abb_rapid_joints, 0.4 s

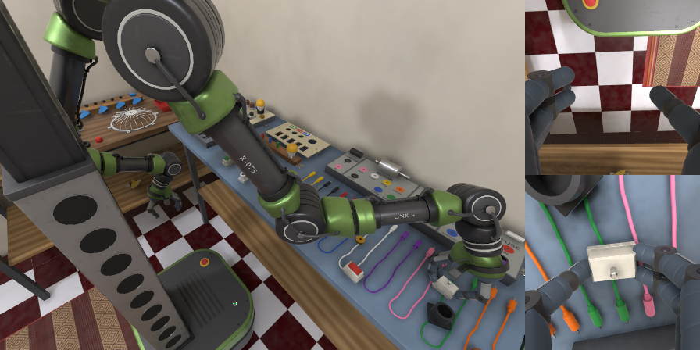R joints 42 25 78 -33 -82 -122, 473 -647 832, 0 2 -100, 19 98 2, 35, tips 0 -25 145, 12 26 147, -12 26 147. L joints 0 -41 104 -5 -103 -6, 93 229 625, 0 0 -100, -99 12 0, 69, tips 0 44 145, 12 -42 147, -12 -42 147. Torso joints 600. Base. Camera -44 -555 1413, 50 57 -65, 75 -66 0
T_ROB_R: MoveAbsJ [42.4,25.0,78.3,-32.7,-81.7,-122.4], vmax, fine, tool0;
T_ROB_R: g_MoveTo 34.7;
T_ROB_R: Set_thumb [0.0,-25.5,145.1];
T_ROB_R: Set_index [11.5,26.1,146.9];
T_ROB_R: Set_middle [-11.5,26.5,146.7];
T_ROB_L: MoveAbsJ [-0.2,-40.6,104.4,-4.6,-103.1,-6.1], vmax, fine, tool0;
T_ROB_L: g_MoveTo 69.1;
T_ROB_L: Set_thumb [0.0,43.8,145.4];
T_ROB_L: Set_index [11.5,-42.4,146.7];
T_ROB_L: Set_middle [-11.5,-42.4,146.7];
Set_torso [600.2];
Set_base [0.0,0.0,0.0];

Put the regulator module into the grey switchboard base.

T_ROB_R: MoveAbsJ [42.2,24.8,78.7,-32.7,-82.0,-122.4], vmax, fine, tool0;
T_ROB_R: g_MoveTo 20.3;
T_ROB_R: Set_thumb [0.0,-11.9,140.8];
T_ROB_R: Set_index [11.5,13.1,143.8];
T_ROB_R: Set_middle [-11.5,14.5,143.7];
T_ROB_L: g_MoveTo 70.2;
T_ROB_L: Set_thumb [0.0,44.6,145.3];
T_ROB_L: Set_index [11.5,-42.8,146.7];
T_ROB_L: Set_middle [-11.5,-42.8,146.7];
Set_base [0.1,0.0,0.0];
